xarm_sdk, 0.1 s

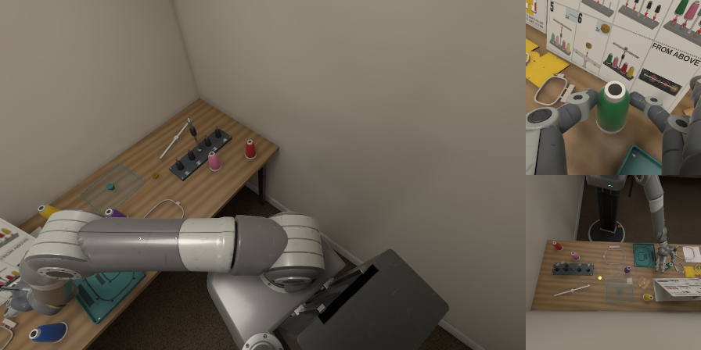R 543 718 126, 59 63 -51, 73 -68 1, 39, tips 0 -32 176, 30 106 171, 0 31 178, -30 109 169. Base. Head -36 58. Camera -4 117 981, 43 -31 -85, -59 -81 0
arm.set_servo_cartesian([543.0, 718.2, 125.9, 178.5, -59.0, 48.6])
arm.set_gripper_position(218)
arm.move_thumb(0.0, -31.9, 175.9)
arm.move_index(30.3, 105.9, 170.9)
arm.move_middle(0.0, 30.5, 178.0)
arm.move_ring(-30.3, 108.5, 169.1)
base.move(0.0, 0.0, 0.0)
head.move(-36.3, 58.1)

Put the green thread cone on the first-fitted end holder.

arm.set_servo_cartesian([548.9, 683.1, 146.9, 178.4, -59.0, 45.8])
arm.set_gripper_position(137)
arm.move_thumb(0.0, -17.9, 171.8)
arm.move_index(30.3, 99.5, 174.4)
arm.move_middle(0.0, 8.1, 171.2)
arm.move_ring(-30.3, 100.7, 174.0)
